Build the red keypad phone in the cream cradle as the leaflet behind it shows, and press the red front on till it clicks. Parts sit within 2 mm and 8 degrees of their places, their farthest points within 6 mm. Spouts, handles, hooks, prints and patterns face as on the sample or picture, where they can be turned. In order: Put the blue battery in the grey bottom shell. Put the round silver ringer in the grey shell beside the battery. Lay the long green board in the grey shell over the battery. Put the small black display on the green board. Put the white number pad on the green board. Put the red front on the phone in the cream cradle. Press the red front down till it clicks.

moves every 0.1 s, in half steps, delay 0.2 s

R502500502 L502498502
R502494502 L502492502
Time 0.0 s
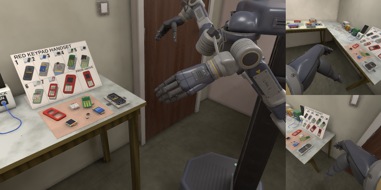C530 R531573537472588461418499556096t515488623i521606624m504606625r487607622l472604602e573562476 L523579402459572555583505555096t515512623i521394624m504394625r487393622l472396602e619602385

R504480502e500482500 L504480500e500482500
R504462500e500464498 L504464500e500466502
R504454500e500456500 L504454502e500456500
R504456502e500458500 L502454502e500456498
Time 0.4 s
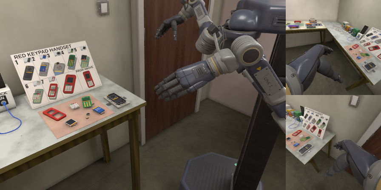C530 R531569537472588461418499557096t515488623i521606624m504606625r487607622l472604602e572558477 L523574401459572555583505555096t515512623i521394624m504394625r487393622l472396602e619598385

R502464502e502462498 L502462502e500464506
R502478502e502476498 L502478502e500480508
hold
hold
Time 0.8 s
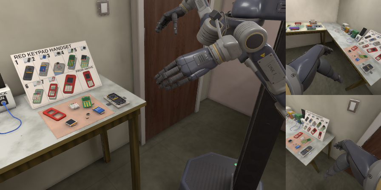C530 R531561537472588461418499557096t515488623i521606624m504606625r487607622l472604602e573550476 L523567402459572555583505555096t515512623i521394624m504394625r487393622l472396602e619590385

hold
R502498500
hold
B502502503
B507509513
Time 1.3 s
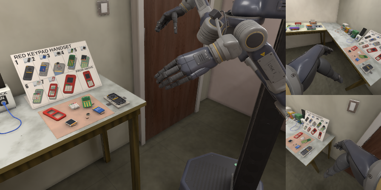C530 R531561537472588461418499557096t515488623i521606624m504606625r487607622l472604602e573550476 L523567402459572555583505555096t515512623i521394624m504394625r487393622l472396602e619590385

B514520527
B521530540
B526539551
L492504492 B530545560
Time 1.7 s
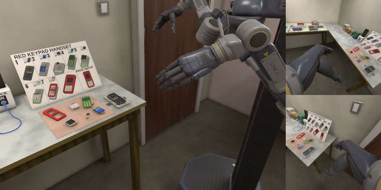C530 R522561530474587459414498552096t515488623i521606624m504606625r487607622l472604602e564550468 L522566394455572553580506560096t515512623i521394624m504394625r487393622l472396602e617590380

B533550567
B534552570
B534552570
B533550567
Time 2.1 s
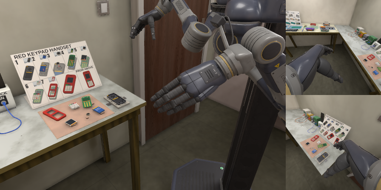C530 R491561494482588455406499534096t515488623i521606624m504606625r487607622l472604602e544550441 L517567361447572543567505574096t515512623i521394624m504394625r487393622l472396602e614590366

B530545561
B526539552
B521531542
B515521530
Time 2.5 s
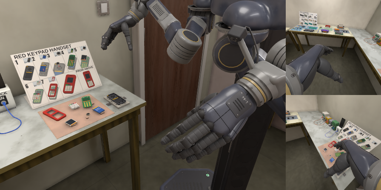C530 R468561452492588453401499515096t515488623i521606624m504606625r487607622l472604602e531550413 L519567327439572532551505586096t515512623i521394624m504394625r487393622l472396602e614590353

B508511516
hold
hold
hold
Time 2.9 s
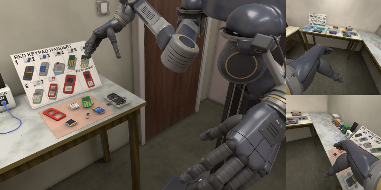C530 R461561435495588452400499508096t515488623i521606624m504606625r487607622l472604602e528550404 L523567314437572527544505589096t515512623i521394624m504394625r487393622l472396602e614590349

hold
hold
hold
hold
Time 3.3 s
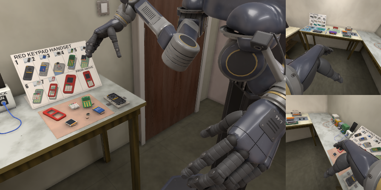C530 R462561437495588452400499508096t515488623i521606624m504606625r487607622l472604602e528550405 L523566315437572527545505589096t515512623i521394624m504394625r487393622l472396602e614590349

hold
hold
hold
E492501
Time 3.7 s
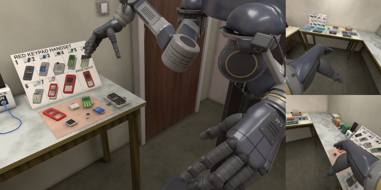C530 R462561436495588452400499508096t515488623i521606624m504606625r487607622l472604602e528550405 L523566315437572527545505589096t515512623i521394624m504394625r487393622l472396602e614590349

E470504
E438509
E405514
E379517
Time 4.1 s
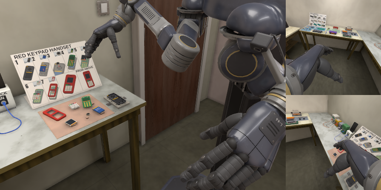C530 R462561436495588452400499508096t515488623i521606624m504606625r487607622l472604602e528550404 L523567315437572527544505589096t515512623i521394624m504394625r487393622l472396602e614590349

E367519
E369519
E387516
E416512
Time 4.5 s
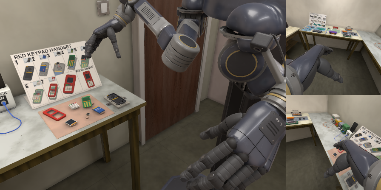C530 R462561436495588452400499508096t515488623i521606624m504606625r487607622l472604602e528550405 L523567315437572527544505589096t515512623i521394624m504394625r487393622l472396602e614590349

hold
hold
hold
hold
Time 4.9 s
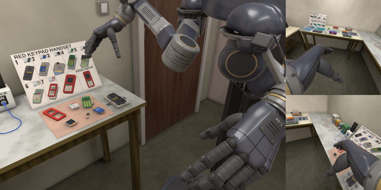C530 R462561436495588452400499508096t515488623i521606624m504606625r487607622l472604602e528550405 L523567315437572527544505589096t515512623i521394624m504394625r487393622l472396602e614590349

hold
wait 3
Ri499500500m500490500r500497501
Ri497500500m500466493r500476499l501488505
Ri495500500m501445471r501442481l504457504
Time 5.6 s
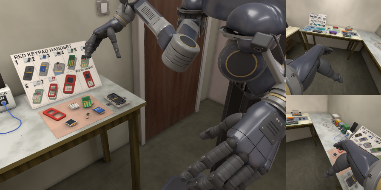C530 R462561436495588452400499508096t515488623i521606624m504604625r487606622l472604602e528550405 L523567315437572527544505589096t515512623i521394624m504394625r487393622l472396602e614590349

Ri495500500m502450457r502439455l507437481
Rm502472461r503461449l506449456
Rm501491479l503476456
Rm501497492l500498475
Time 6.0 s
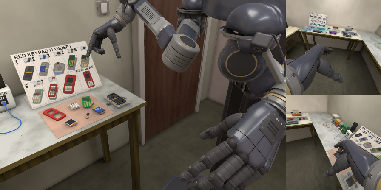C530 R462561436495588452400499508072t515488623i516605624m506545585r489540582l478541587e528550405 L523567315437572527544505589096t515512623i521394624m504394625r487393622l472396602e614590349

Rm500500494l500501494
Rr500500496l500501497
hold
Rt500502500i500496501
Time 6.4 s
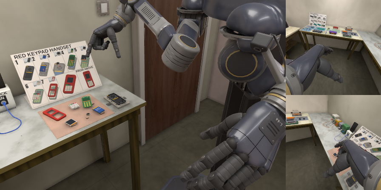C530 R462561436495588452400499508072t515488623i515605624m506544575r490540569l478539562e528550405 L523567315437572527544505589096t515512623i521394624m504394625r487393622l472396602e614590349

R499508507503498501500t500510501i500485501e502494499
R495518513504496503500t500513501i500483497e502482499
R488534521509492505500t500514499i500486494e496498500
R482552531516486506500t500512493i501487483e479524508
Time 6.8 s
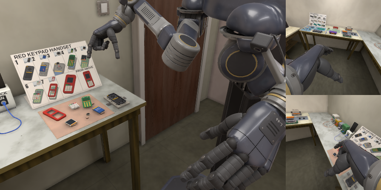C530 R461563437495588453400498506056t515496624i515591625m506544574r490540566l478539560e528548404 L523567315437572527544505589096t515512623i521394624m504394625r487393622l472396602e614590349

R477562535520482508500t500513485i501489486e473540513
R475564536523478511500t501511485i501492490
R477562535526478512500t501510489
R481560534526478512500t500505495
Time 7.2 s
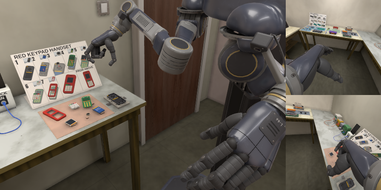C530 R456576445495594466401492492032t516513612i516576608m506544574r490540566l478539560e523556407 L523567315437572527544505589096t515512623i521394624m504394625r487393622l472396602e614590349

R483556530525476510500i500499500
R483554530525476510500t500501499e492546520
R483552530526478512500e498546519
R483552530526478512500e501550521
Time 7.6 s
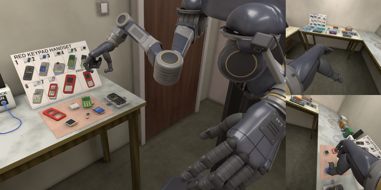C530 R451590452492598484405488472026t516518607i516575608m506544574r490540566l478539560e520567412 L523567315437572527545505589096t515512623i521394624m504394625r487393622l472396602e614590349

R483552528526478512500e506564530
R484552528526478512500
R485554529526476512500
R485556529525476510500
